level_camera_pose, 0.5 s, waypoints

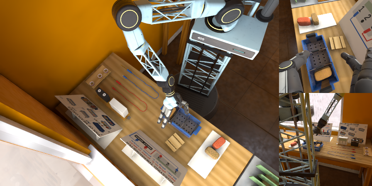R 165 1354 409, 30 79 -54, -87 0 -49, 103, tips 0 -64 176, 30 125 157, 0 62 178, -30 125 157. Base. Camera 1526, -6 92 39, 100 6 0
R541839352530579446413500451103t500500500i500500500m500500500r500500500 B500500500

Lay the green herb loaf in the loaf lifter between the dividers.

R566836321497579438400499503104i500501499m500501500
